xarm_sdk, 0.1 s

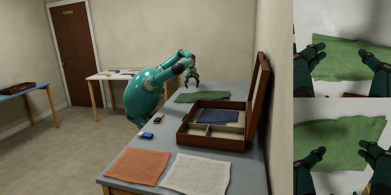R 444 -107 936, -1 -1 -100, -100 -1 1, 72, tips 0 -45 146, 12 44 147, -12 44 146. L 447 108 933, 0 0 -100, 100 -1 0, 72, tips 0 45 145, 12 -44 146, -12 -44 147. Base. Camera 462 -2052 1506, -22 92 -31, 98 19 -10
right.set_servo_cartesian([443.9, -106.6, 936.3, 179.7, -0.7, -89.4])
right.set_gripper_position(486)
right.move_thumb(0.0, -45.3, 145.6)
right.move_index(11.5, 43.8, 146.5)
right.move_middle(-11.5, 44.0, 146.5)
left.set_servo_cartesian([447.4, 108.2, 932.6, -179.8, -0.1, 89.6])
left.set_gripper_position(487)
left.move_thumb(0.0, 45.3, 145.4)
left.move_index(11.5, -43.8, 146.3)
left.move_middle(-11.5, -44.1, 146.8)
base.move(0.0, 0.0, 0.0)

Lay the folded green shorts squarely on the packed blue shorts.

right.set_servo_cartesian([444.2, -107.4, 936.1, 179.6, -0.7, -89.4])
right.set_gripper_position(487)
right.move_thumb(0.0, -45.6, 145.6)
right.move_index(11.5, 43.9, 146.5)
right.move_middle(-11.5, 44.4, 146.5)
left.set_servo_cartesian([447.7, 107.4, 932.5, -179.8, -0.1, 89.6])
left.set_gripper_position(491)
left.move_thumb(0.0, 45.6, 145.4)
left.move_index(11.5, -44.2, 146.3)
left.move_middle(-11.5, -43.8, 146.2)
base.move(15.4, 25.9, -4.1)
